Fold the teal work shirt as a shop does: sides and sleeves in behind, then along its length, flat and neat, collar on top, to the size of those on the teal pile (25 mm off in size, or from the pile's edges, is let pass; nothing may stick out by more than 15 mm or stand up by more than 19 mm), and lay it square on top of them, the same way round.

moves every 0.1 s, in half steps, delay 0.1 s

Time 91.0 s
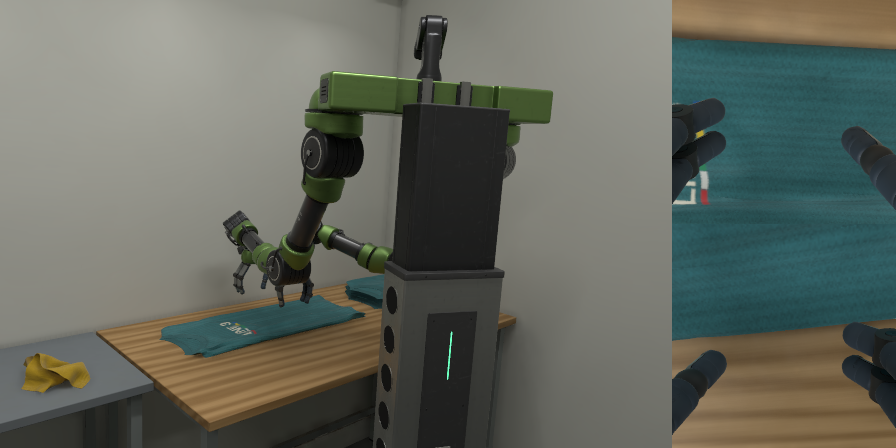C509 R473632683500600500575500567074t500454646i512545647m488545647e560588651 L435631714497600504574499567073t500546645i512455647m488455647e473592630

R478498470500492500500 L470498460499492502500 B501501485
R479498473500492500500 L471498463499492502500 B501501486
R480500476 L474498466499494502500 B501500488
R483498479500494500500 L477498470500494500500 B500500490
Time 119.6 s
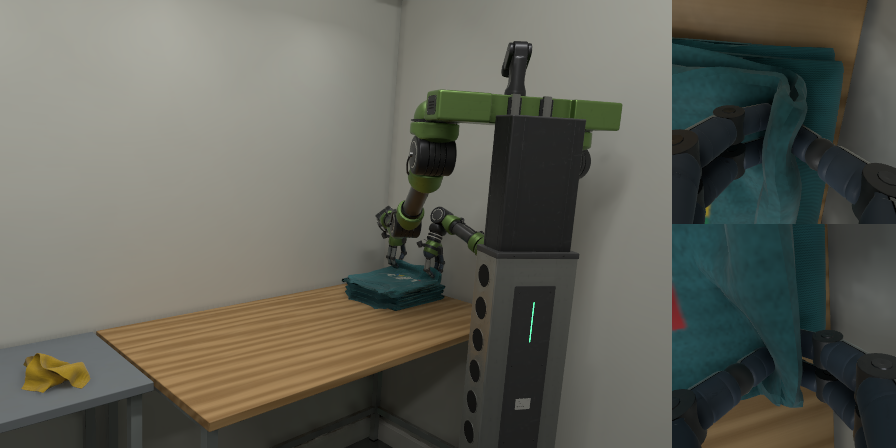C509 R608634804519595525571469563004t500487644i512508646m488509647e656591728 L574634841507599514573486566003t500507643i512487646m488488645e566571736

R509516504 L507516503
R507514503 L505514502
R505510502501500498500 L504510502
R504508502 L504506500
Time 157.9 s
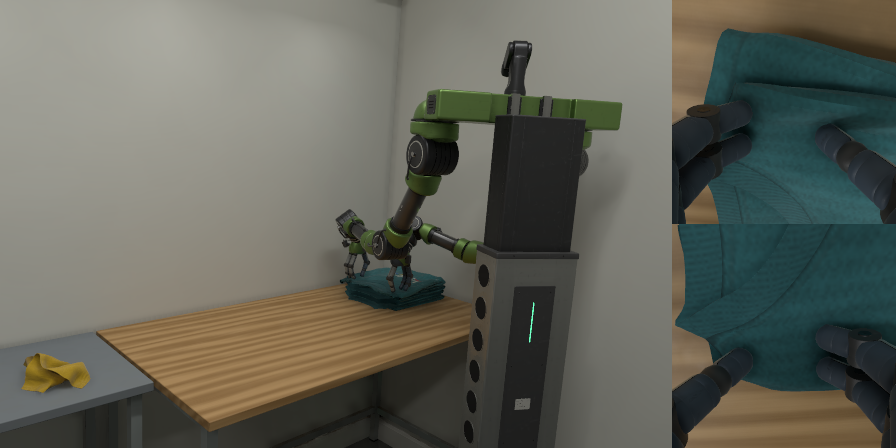C509 R567638762500600500573500568040t500471646i512528647m488528647e646592719 L529638804500600500573500568039t500529646i512472647m488472646e552588713

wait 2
R504500500t500505500i500496500m500495500 L504498500t500495500i500505500m500504500
R505502502i500495500m500494500 L506500501m500505500
R507502503t500506500i500495500 L507500503t500495500i500505500
R507504503t500506500i500495500m500494500 L507500503t500495500i500506500m500505500
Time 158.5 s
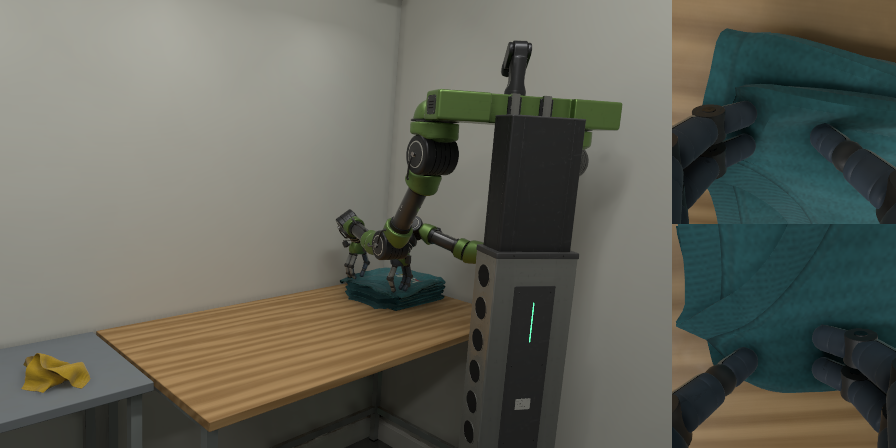C509 R567639763500600500573500568031t500476646i512525647m488524647e646592719 L529638804500600500573500568031t500524646i512476647m488476646e552588713

R509502504t500506500i500495500m500494500 L507500503t500495500i500506500m500505500
R509502504t500506500i500495500m500494500 L507500503t500495500i500506500m500505500
R509500504t500506500i500495500m500493500 L509498504t500495500i500506500m500505500
R507500503t500506500i500495500m500493500 L509498504t500495500i500506500m500505500
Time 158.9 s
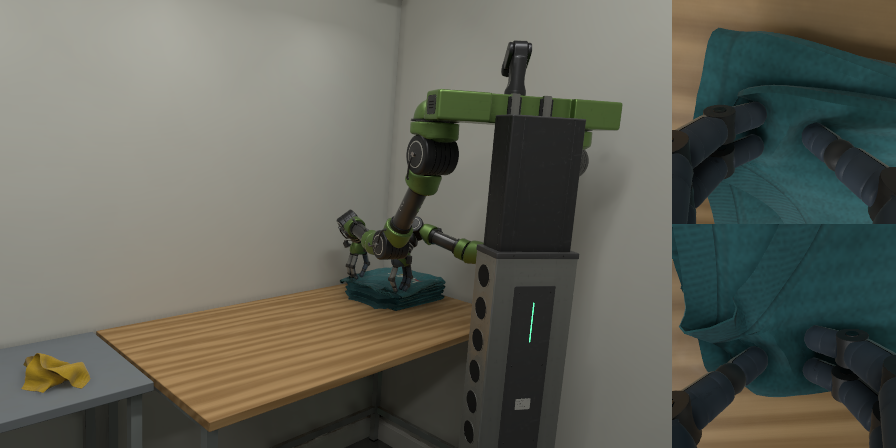C509 R568639764500600500573500568019t500482646i512520647m488518647e646592719 L530638805500600500573500568020t500519646i512482647m488481647e552587713

R507500503t500506500i500495500m500493499 L509498504t500495500i500506500m500505500
R507500503t500506500i500495500m500493499 L507498503t500494500i500506500m500505500
R507500503t500506500i500494500m500493500 L507498503t500494500i500506500m500505500
R507500503t500506500i500494500m500494500 L507498503t500494500i500506499m500505500
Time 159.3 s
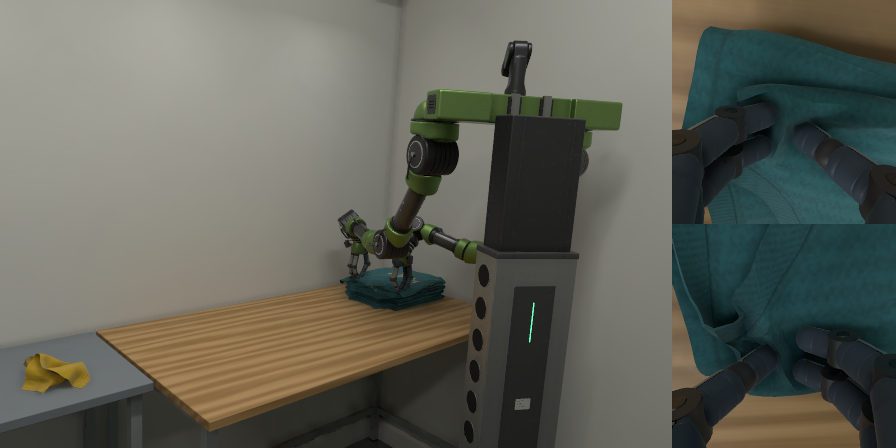C509 R569639764500600500573500568007t500489646i512515647m488511647e647592719 L531638805500600500573500568008t500513646i512488647m488487647e552587714

R507500503t500507500i500494500m500494500 L507500503t500494500i500507499m500505500
R507500503t500507499i500494500m500493499 L507500503t500494500i500507500m500505500
Rt500508499i500494500m500492499 Lt500494500i500506500m500505500
Rt500503498i500494499m500491498 L504498502t500493499i500507499m500506499
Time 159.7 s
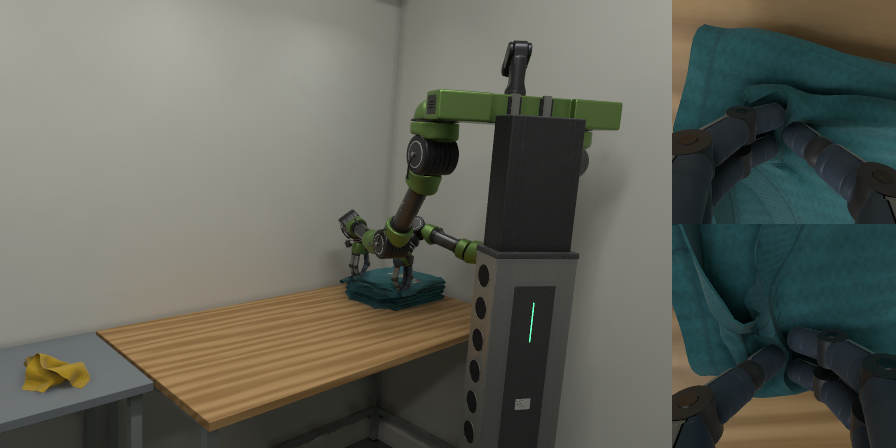C509 R570639765500600500573500568000t500493647i512510647m488508648e647592719 L532638806500600500573500568000t500507647i512493648m488491647e552587714

Ri500493499m500496498 Li500507499m500506500
Rt500503498i500493499m500497498 Lt500497498i500505498m500507499
Ri500494499 Lt500497498i500504498m500508499
R503500499t500508497i500495498m500492497 Lt500490496i500510496m500508497
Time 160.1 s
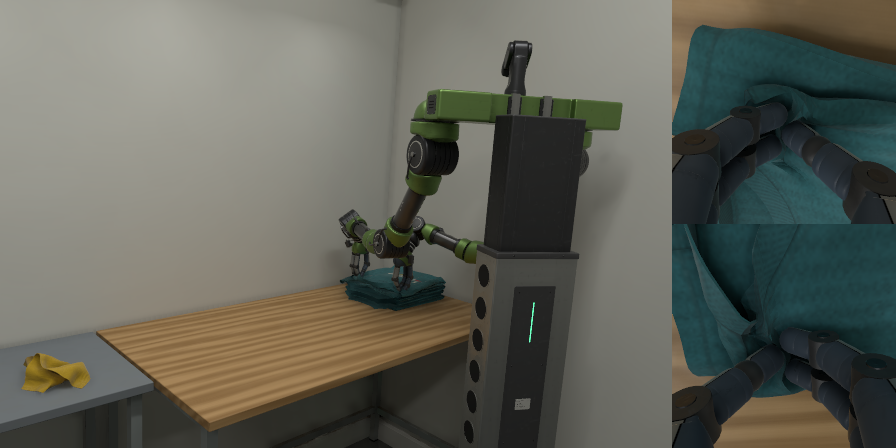C509 R570639765500600500573500568000t500491647i512506648m488507648e647592720 L532638806500600500573500568000t500508647i512494648m488494648e552587714

Rt500520489i500486492m500483492 Lt500477488i500518491m500516491
Rt500530481i500478487m500474486 Lt500468479i500526485m500524485
Rt500533478i500475485m500472484 Lt500466476i500528483m500527483
Lt500467477m500526484
Rt500531479 Li500527484m500526485
Rm500474485
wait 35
R503496499 L503494499
R503490499 L503490499
R503482499 L503482499
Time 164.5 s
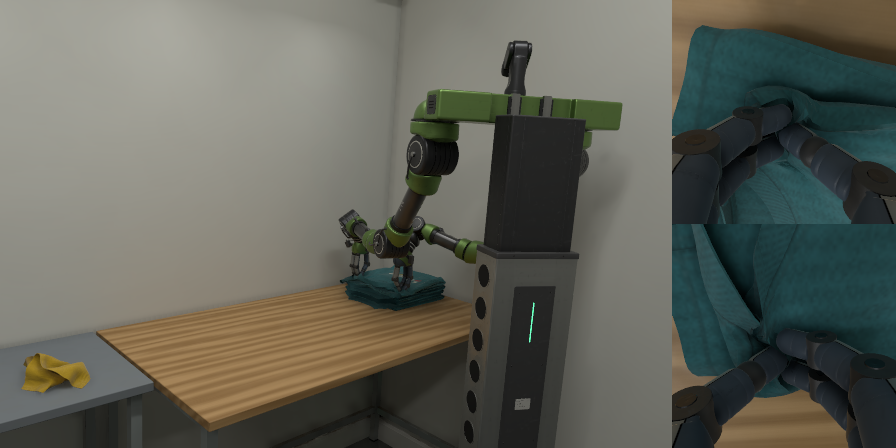C509 R570639765500600500573500568000t500494645i512504646m488505647e647592720 L532638806500600500573500568000t500505646i512496647m488494647e552587714

R503474499 L503474499
R503466499 L503466499
R503458499 L503460499
R501454498 L503456499
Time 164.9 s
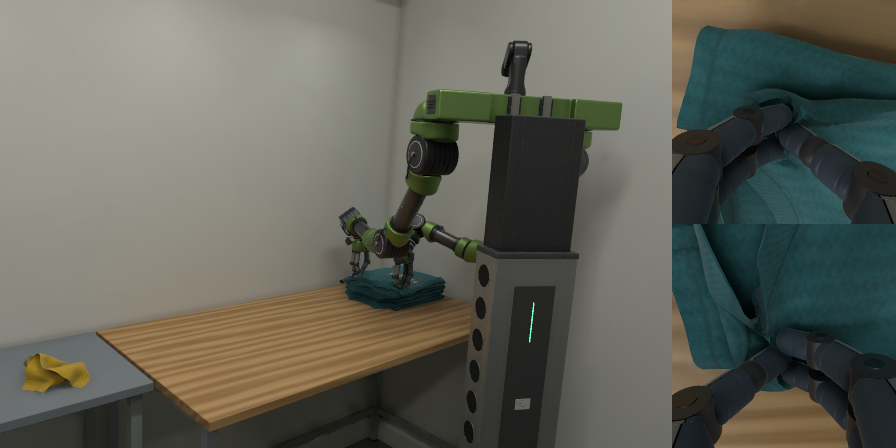C509 R570634765500600500573500568000t500494645i512504646m488505647e647591720 L532633807500600500573500568000t500505646i512496647m488494647e552587715

R502452496 L502454496
R502456496 L502456496
R503460497 L501462498499500502500
R503468499 L503470499
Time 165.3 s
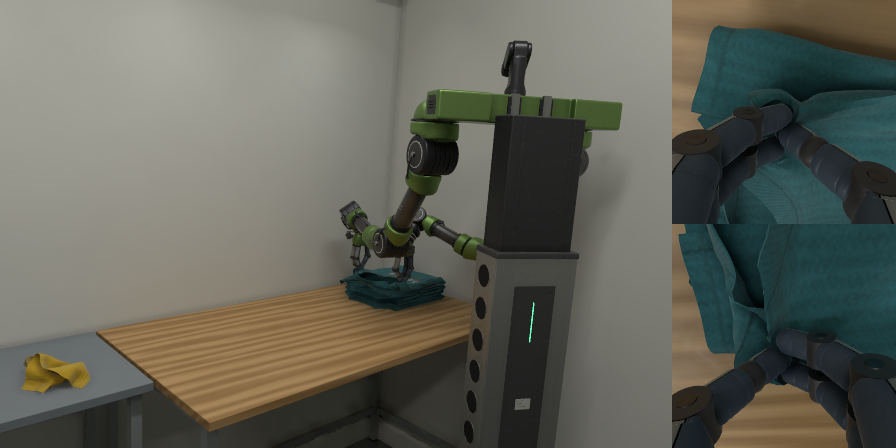C509 R570628765500600500573500568000t500494645i512504646m488505647e646591721 L532628806500600500573500568000t500505646i512496647m488494647e552586715

R503476499 L503478499
hold
R503492499
L503494499
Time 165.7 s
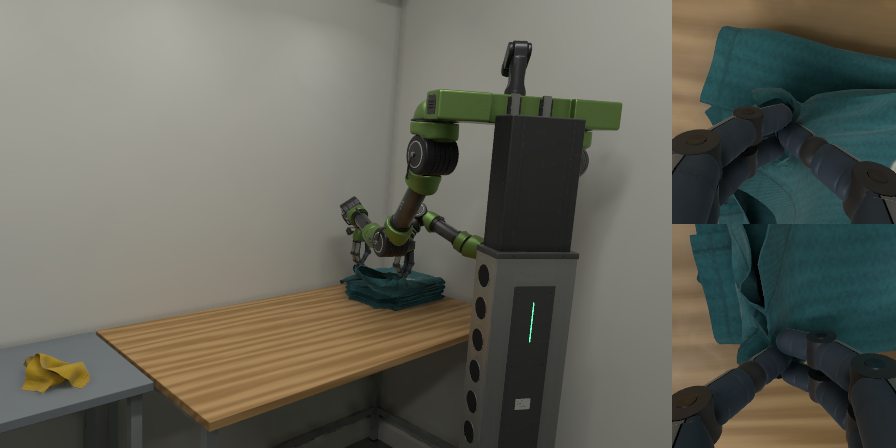C509 R570625765500600500573500568000t500494645i512504646m488505647e645590721 L532625806500600500573500568000t500505646i512496647m488494647e552586716

hold
hold
hold
hold
hold
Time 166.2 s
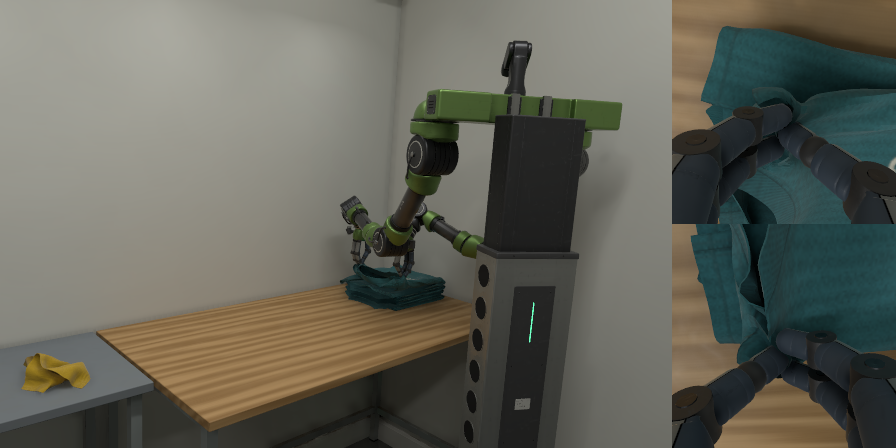C509 R570625765500600500573500568000t500494645i512504646m488505647e645590721 L532624806500600500573500568000t500505646i512496647m488494647e552586716

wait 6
R502494496 L501494498
R502490496 L502490496
R502482496499500502500 L502482496
R501474498 L502474496503500499500
R502466496498500504500 L500466496
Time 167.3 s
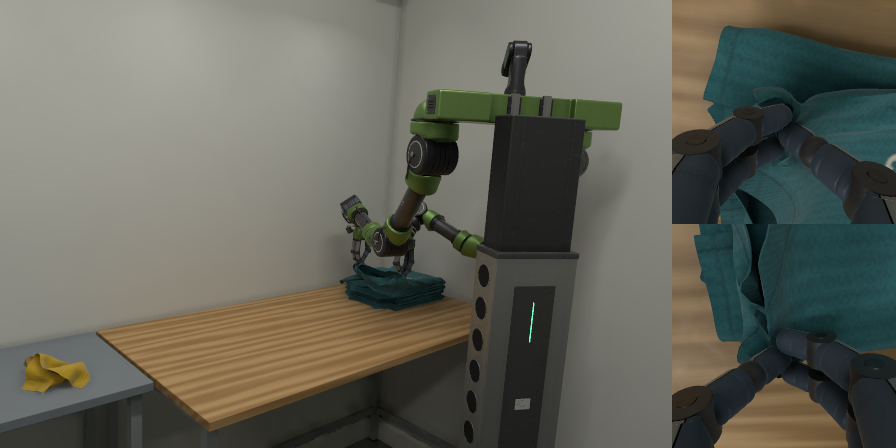C509 R570623765499600500573501568000t500494645i512504646m488505647e645590721 L532623806500600500573500568000t500505646i512496647m488494647e552586716

R500458496498500505500 L498458495504500500500
R500450496498500505500 L498450495
R500444496499500506500 L498444495504500500500
R500442496499500506500 L498440495504500500500
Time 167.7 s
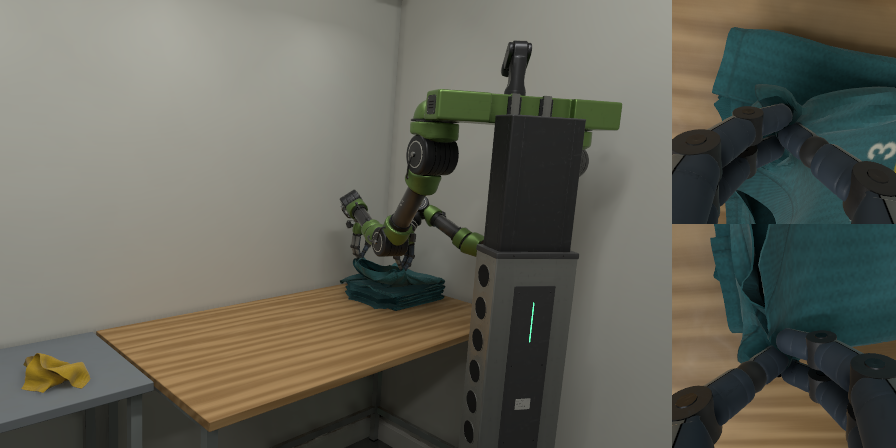C509 R569616765496600499573504568000t500494645i512504646m488505647e644590722 L532616806500600502573499568000t500505646i512496647m488494647e551585716

R500440496499500508500 L498438495504500500500
R500438496497500507500 L499438493504500500500
R498438495497500507500 L499438493504500500500
R500442496498500505500 L499442493
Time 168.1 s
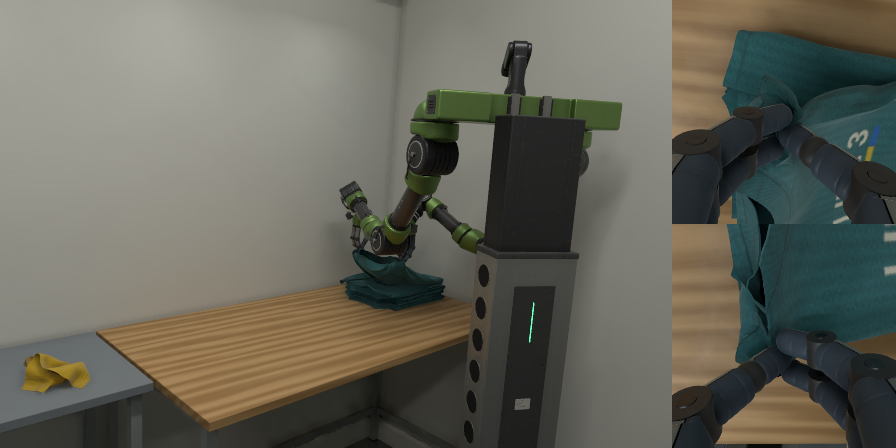C509 R569607764493600498573507568000t500494645i512504646m488505647e643588724 L531607805500600505573497568000t500505646i512496647m488494647e550584717

R501448494498500505500 L500446496504500500500
R500456496 L500454496
R500462496498500504500 L500462496
R502470496498500504500 L502470496502500501500
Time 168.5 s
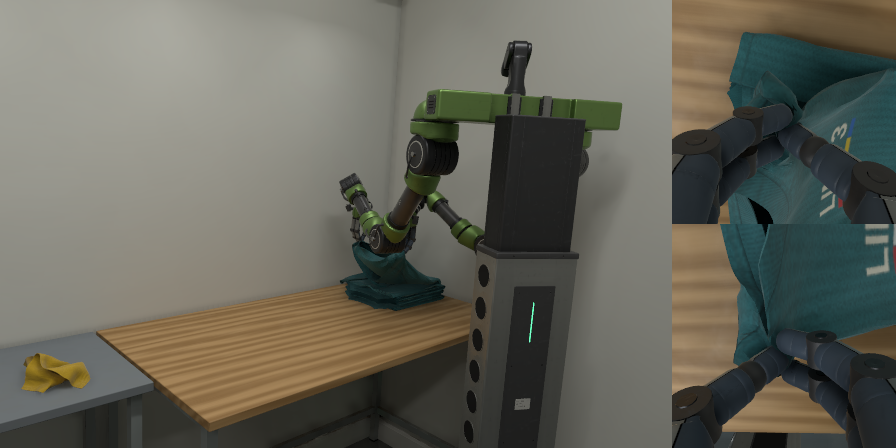C509 R568599764490599497573509568000t500494645i512504646m488505647e642587726 L530599805500600507573495568000t500505646i512496647m488494647e549583718

R502478496 L502478496
hold
hold
hold
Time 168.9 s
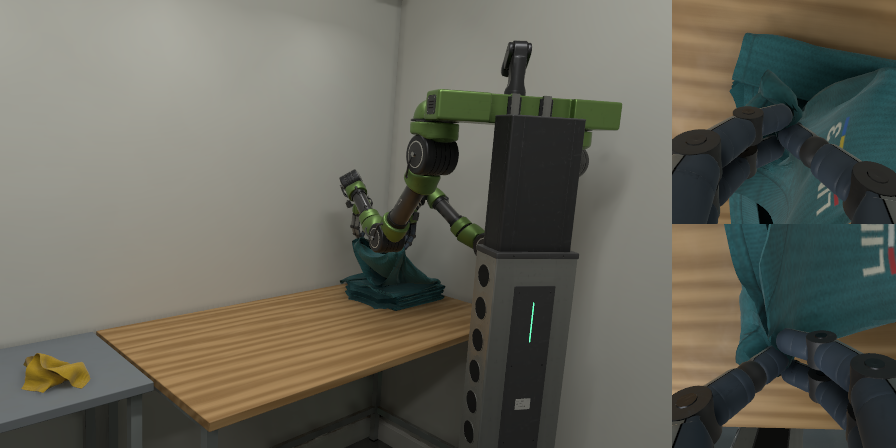C509 R568597764489599496573511568000t500494645i512504646m488505647e642587726 L530597804500600507573495568000t500505646i512496647m488494647e549583719

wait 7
B499501500
B497505500
B494511500
R500496496502500501500 L500496496 B490518500
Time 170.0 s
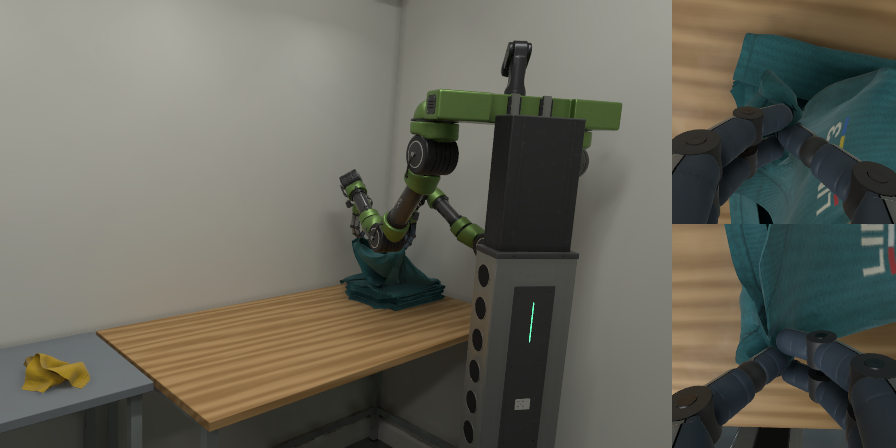C509 R568597763489599496573511568000t500494645i512504646m488505647e640587724 L530597804500600507573495568000t500505646i512496647m488494647e547583717

B486524500
R496498494 B482530500
B479536499
L499498497 B476542499
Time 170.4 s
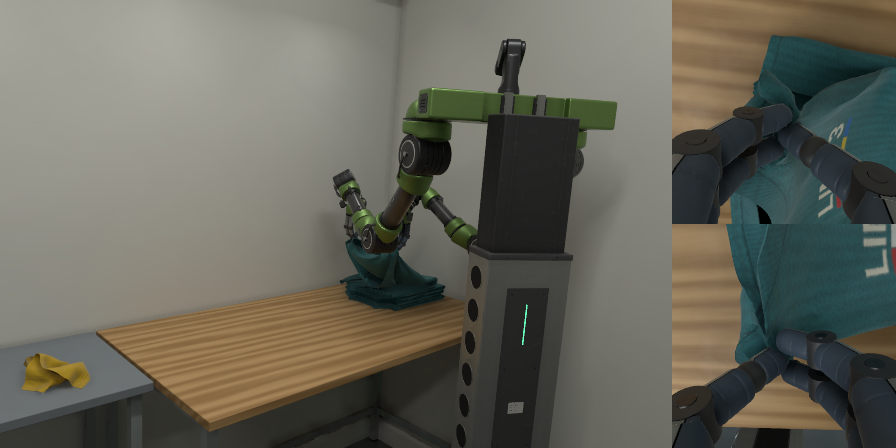C509 R558597754488599497573511568000t500494645i512504646m488505647e630587715 L520597795500600507573495568000t500505646i512496647m488494647e537583708

B474547500
B471551500
B469554500
B466558499
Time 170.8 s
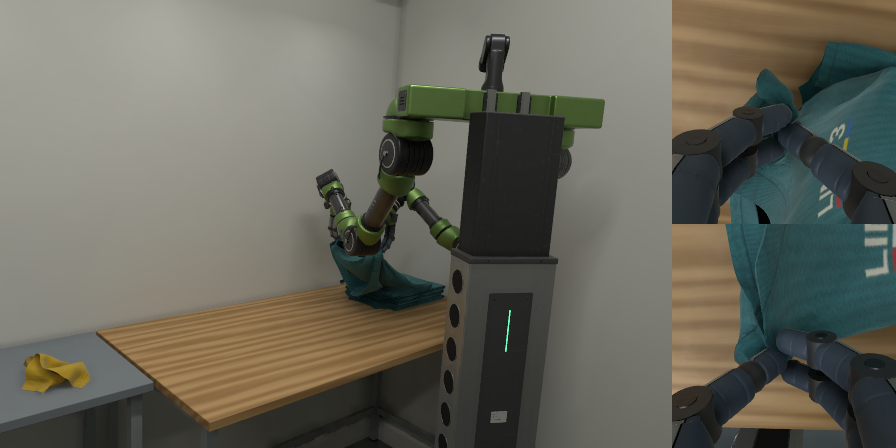C509 R541597739488599497573511568000t500494645i512504646m488505647e612587698 L503597780500600507574495568000t500505646i512496647m488494647e519583692

B465560500
B464562500
B463564500
B463565499
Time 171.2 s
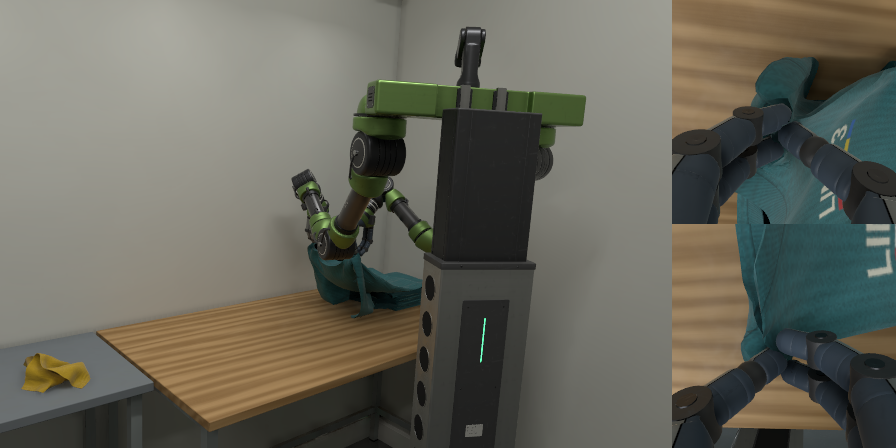C509 R519597719489599497573511568000t500494645i512504646m488505647e590587678 L481597760500600507574495568000t500505646i512496647m488494647e497583671

B463564499
B464563500
B464562500
B465560500
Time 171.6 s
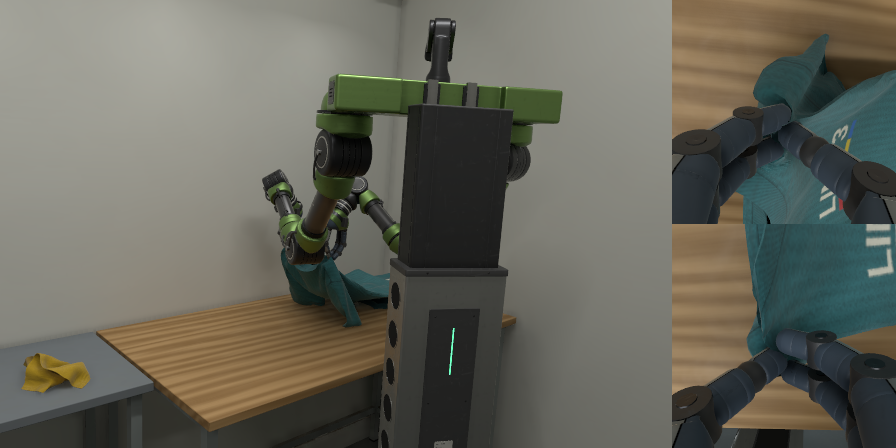C509 R496597698489599497573511568000t500494645i512504646m488505647e567587657 L458597739500600507574495567000t500505646i512496647m488494647e474583651

B467557499
B470553499
B472549500
B474545500
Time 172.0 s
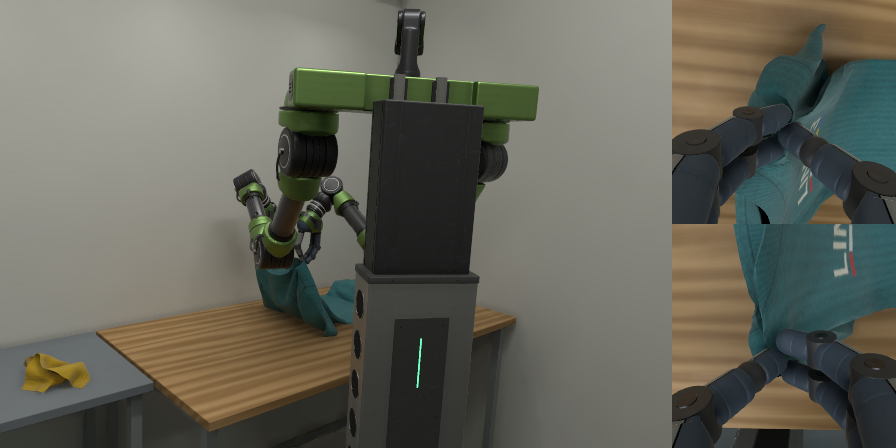C509 R476597679489599497573510567000t500494645i512504646m488505647e547587640 L438597720500600507574495567000t500505646i512496647m488494647e454582633

B477540500
B480534499
B484528500
B487522500
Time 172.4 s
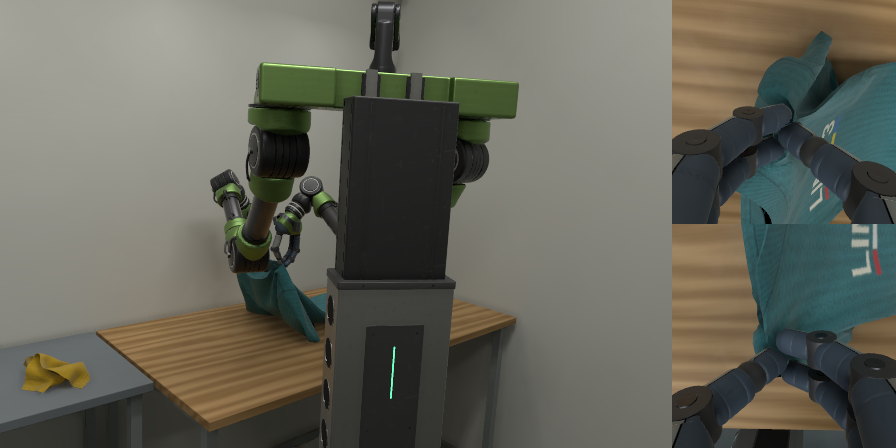C509 R462597667489599497573510567000t500494645i512504646m488505647e535587628 L425597708500600507574495567000t500505646i512496647m488494647e442582622

B491515500
B495509500
hold
hold
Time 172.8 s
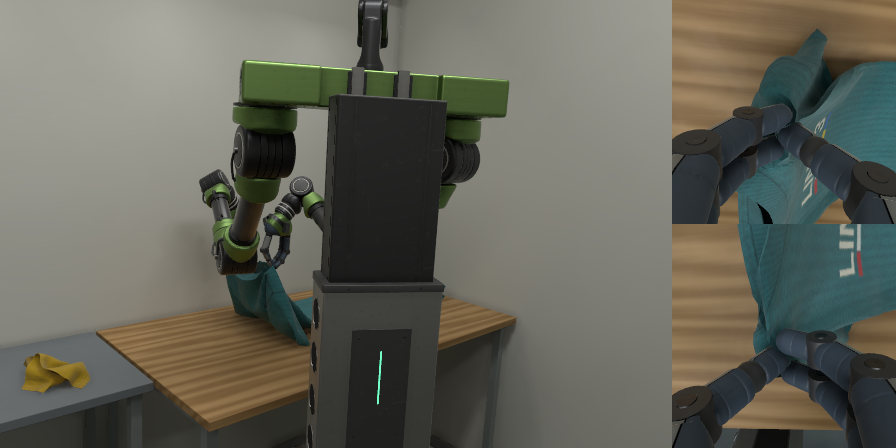C509 R457597662489599497573510567000t500494645i512504646m488505647e531587624 L420597704500600507574495567000t500505646i512496647m488494647e438582618

hold
hold
hold
hold
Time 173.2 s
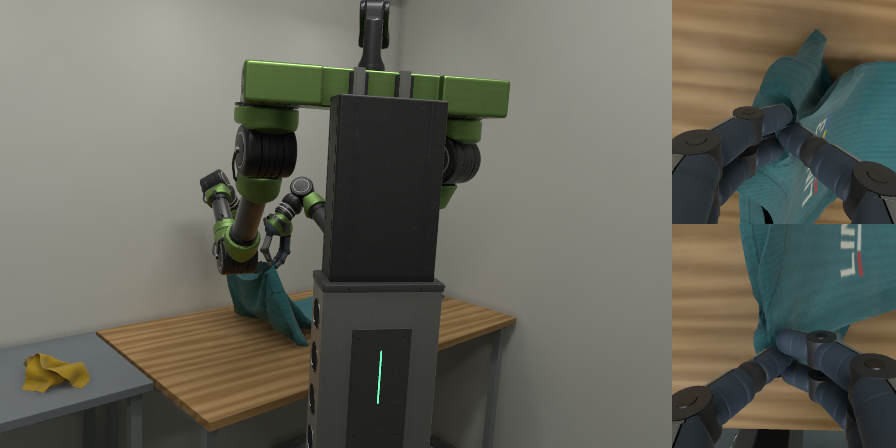C509 R458597663489599497573511567000t500494645i512504646m488505647e531587624 L420597704500600507574495567000t500505646i512496647m488494647e438583618

hold
hold
L504498500
hold
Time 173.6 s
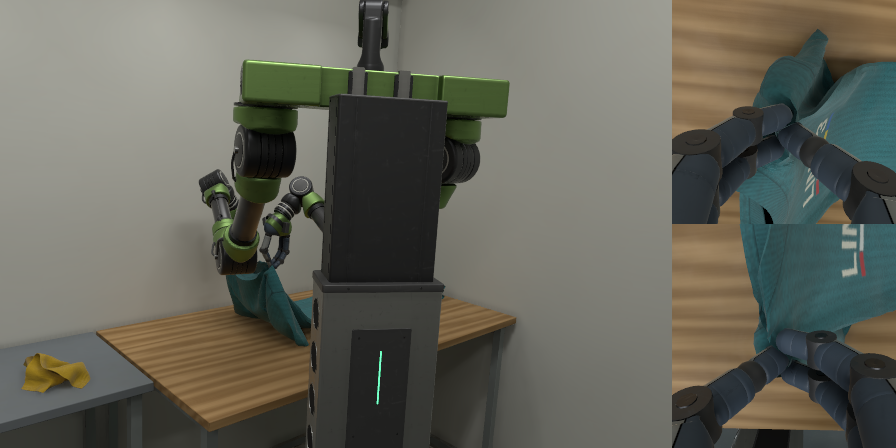C509 R457597663489599497573511567000t500494645i512504646m488505647e531587624 L420597704500600507574495567000t500505646i512496647m488494647e438583618

hold
R500500496 L500498496
R497500492 L497500492
R495502487 L493502486
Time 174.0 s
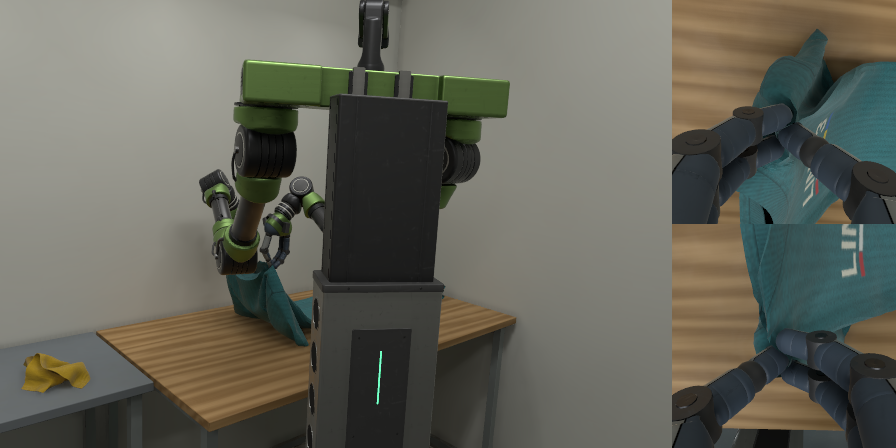C509 R457597662489599497573511567000t500494645i512504646m488505647e531587624 L420597703500600507574495567000t500505646i512496647m488494647e438583618

R493504481 L489502480501498498500
R488506477498498499500 L485504476
R486508472 L483506470
R482512468497498501500 L480510467501498498500
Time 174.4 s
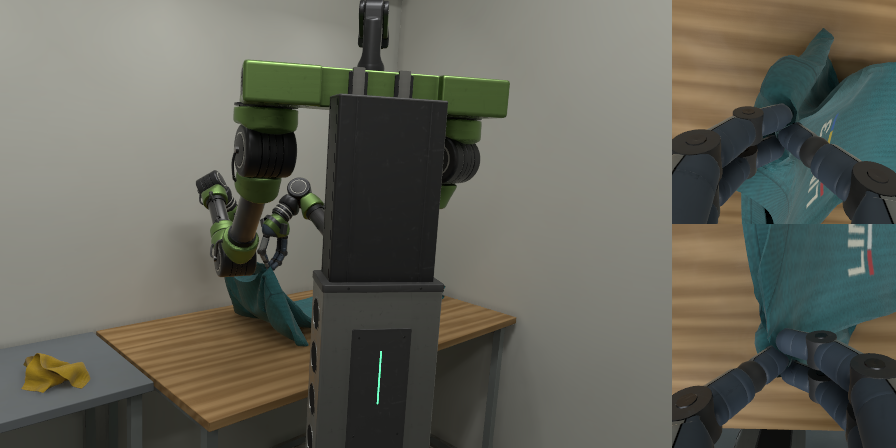C509 R455598660489599496573511568000t500494645i512504646m488504647e530587623 L417598700501600507573494568000t500505646i512496647m488494647e437584616

R482514463497498501500 L478514461501496498500
R482518461 L475518458
R483520459497498501500 L477522454499496497500
R486526458 L478524452499496497500
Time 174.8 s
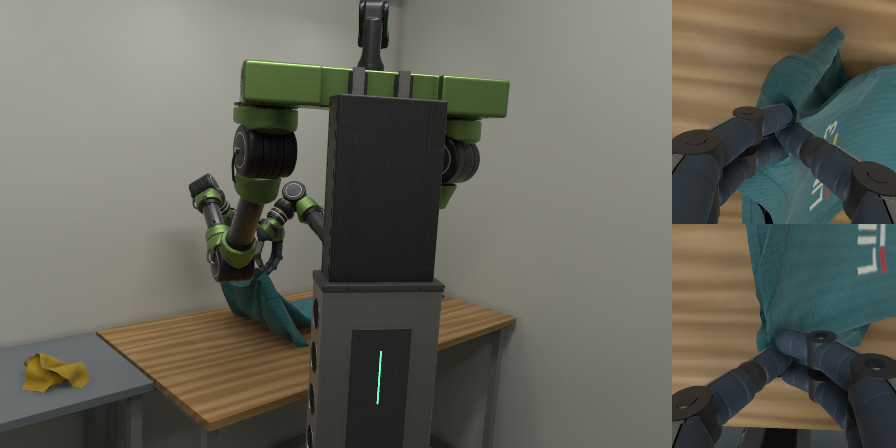C509 R452601654489599495572512568000t500494645i512504646m488504647e530588620 L414601695502600508572493569000t500505646i512496647m488494647e436587611

R490530460498496499500 L480528451498496499500
R493536462 L484534453498496499500
R496538461498496499500 L488538455498496499500
R498542462 L490542454500494500500
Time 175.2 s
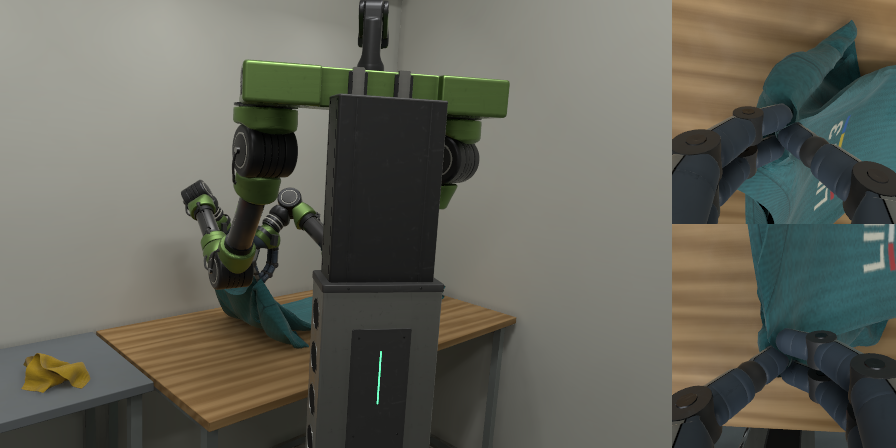C509 R450606648489599494571512569000t500494645i512504646m488504647e531590617 L410606688503600507570493571000t500505646i512496647m488494647e437590605

R500546462498498499500 L493544453
R502550461 L495546454499494502500
R504552462498498499500 L497548454
R506554463498496499500 L498552455497494501500
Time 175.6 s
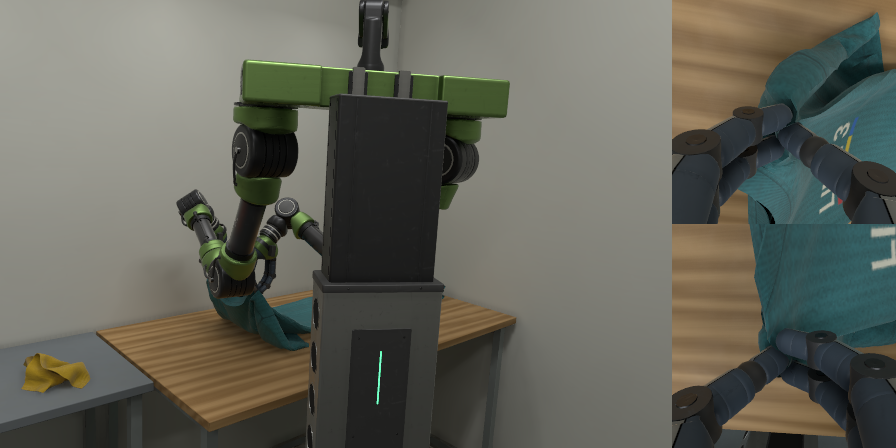C509 R450614643490599493570512570000t500494645i512504646m488504647e534593613 L409613681502600507568494573000t500505646i512496647m488494647e439594598

R506554463 L498554455
R506554463498496499500 L498554455498496499500
R507552466 L500554456498496499500
R507552466 L499552458498494499500
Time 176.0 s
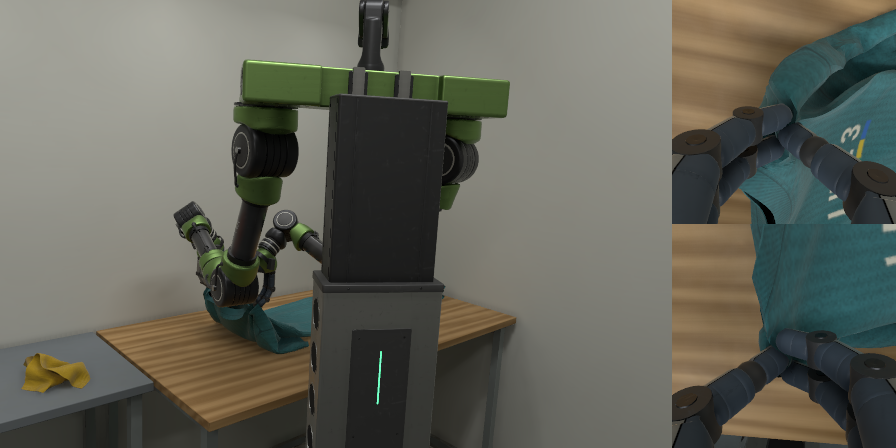C509 R450622637491599492569512571000t500494645i512504646m488504647e537595609 L408622674503600506567494574000t500505646i512496647m488494647e442597592

R507552466501498498500 L501552459
R507552466 L501552459497496501500
R509550467502496496500 L501552459497496501500
R508550468 L501552459497496503500
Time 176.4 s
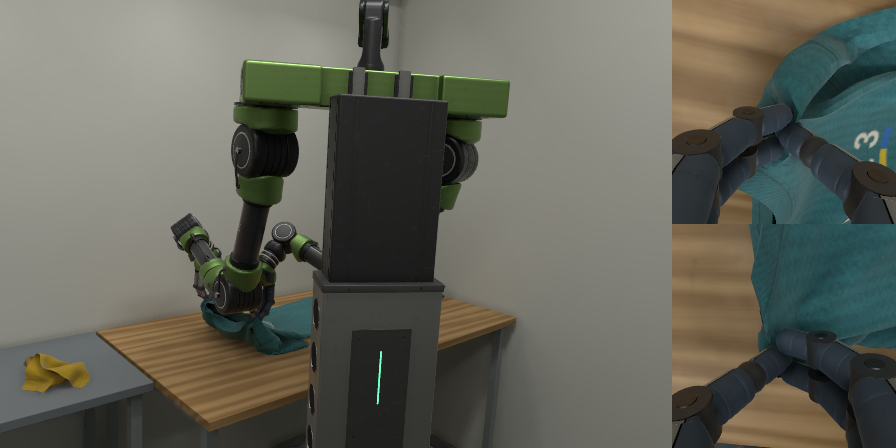C509 R451630632492599492568511572000t500494645i512504646m488504647e540597606 L408630668502600505565495576000t500505646i512496647m488494647e445599586

R508550468503498497500 L501552459497496503500
R508550468503498497500 L503552460497496503500
R508550468503498497500 L505552460497494501500
R509550467503498497500 L504550462
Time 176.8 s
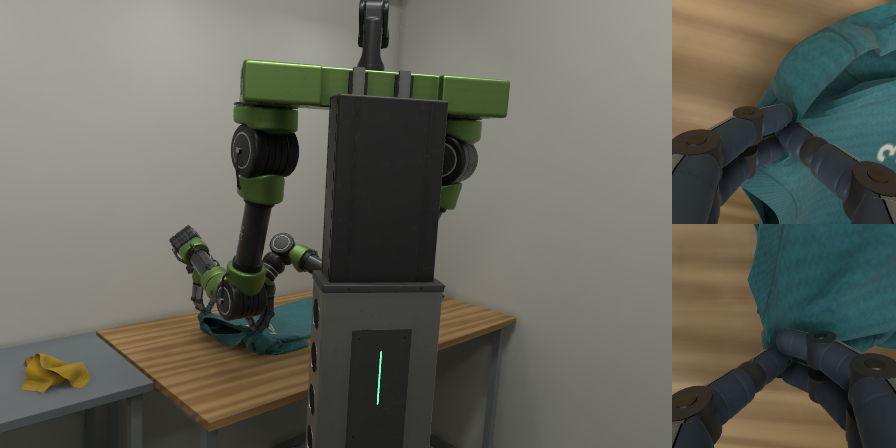C509 R452638628494600493568509573000t500494645i512504646m488504647e542598603 L408638662501600503563497578000t500505646i512496647m488494647e449601580

R510550469 L504550462497494501500
R509546471503498499500 L504548467
R510544474503498499500 L506546468497496503500
R508538477503498499500 L505540474
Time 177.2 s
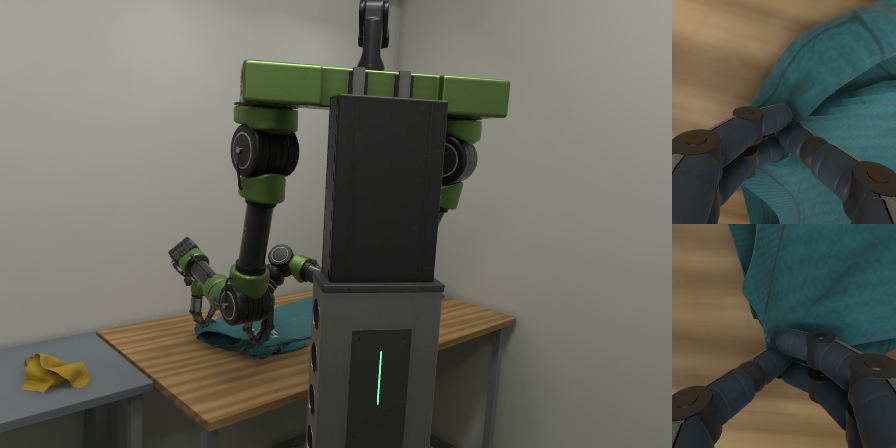C509 R453646623495600495567507574000t500494645i512504646m488504647e544599600 L408646657501600502561498579000t500505646i512496647m488494647e452602576

R508534482503498499500 L507536475497498501500
R507528484 L505528480
R507524485 L504524482499498502500
R506518487501500498500 L504518486499498502500
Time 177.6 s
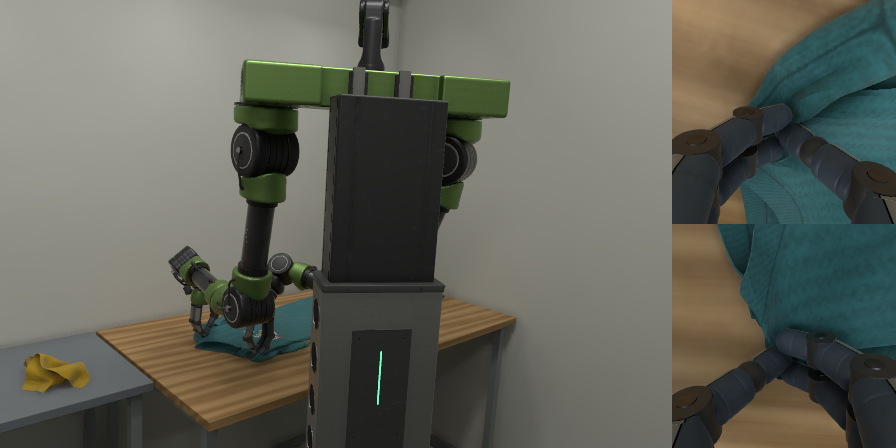C509 R454651621496600496566506575000t500494645i512504646m488504647e546600599 L409651653500600501560499580000t500505646i512496647m488494647e454603573

R504514491 L503514488
hold
hold
hold
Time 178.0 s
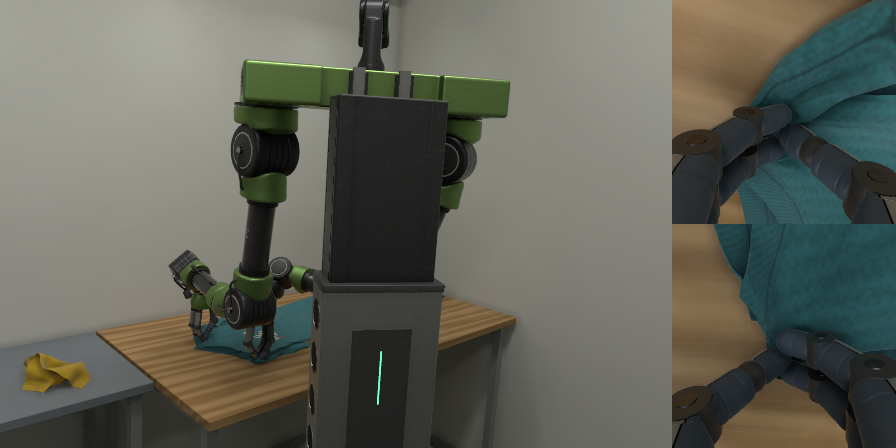C509 R454653620497600496566505575000t500494645i512504646m488504647e546600598 L409653652500600500560500580000t500505646i512496647m488494647e455603572

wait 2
R503502497 L503502499
R503506497 L503506499
R503510499 L503510499
R503510499 L503512499
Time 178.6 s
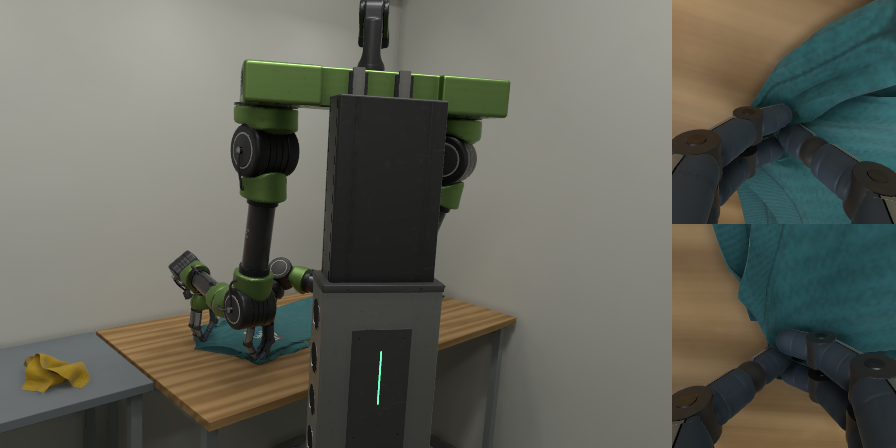C509 R454653620497600496566505575000t500494645i512504646m488504647e546600598 L409654652500600500560500580000t500505646i512496647m488494647e455603572

R503508499
hold
hold
hold
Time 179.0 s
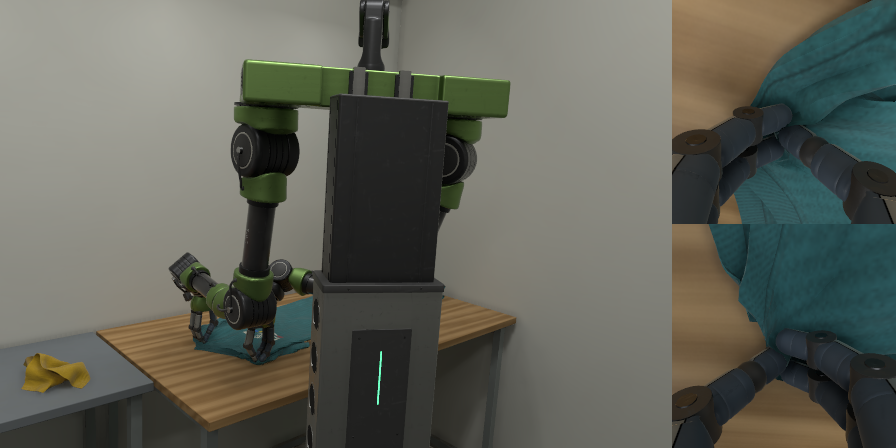C509 R454655620497600496566505575000t500494645i512504646m488504647e546600598 L409655652500600500560500580000t500505646i512496647m488494647e455603572

hold
R501500498
Rt500526483i500481489m500479488 L501502498t500473481i500522487m500522487
R498500495t500506494i500499497m500498496 L500502496t500493493i500503495m500504495
R496500494t500482500i500518500m500520500 L497502492t500519500i500480500m500482500
R495500491t500478501i500525501m500527500 L495502491t500527500i500473500m500476500
R495500491t500471502i500530502m500529501 L495500491t500531501i500470501m500471501
